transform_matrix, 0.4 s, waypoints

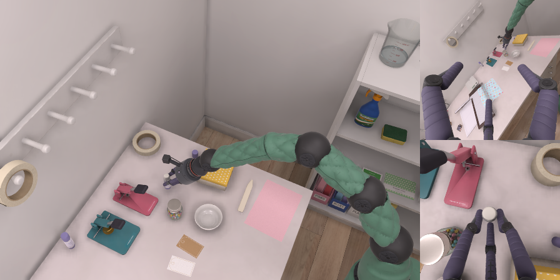R 561 -692 62, 53 -31 -78, -10 -94 31, 28. L 458 24 494, 24 -92 -30, -97 -21 -14, 102. Camera 697 34 1353, -21 -54 -81, -94 33 3
right matrix: 0.840 -0.096 0.534 0.561 0.093 -0.945 -0.315 -0.692 0.535 0.314 -0.784 0.062; gripper: 0.028
left matrix: -0.072 -0.968 0.241 0.458 -0.321 -0.207 -0.924 0.024 0.944 -0.144 -0.295 0.494; gripper: 0.102

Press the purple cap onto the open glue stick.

right matrix: 0.842 -0.097 0.530 0.513 0.084 -0.948 -0.307 -0.647 0.533 0.303 -0.790 0.049; gripper: 0.050
left matrix: -0.073 -0.967 0.242 0.458 -0.320 -0.207 -0.925 0.024 0.945 -0.145 -0.294 0.494
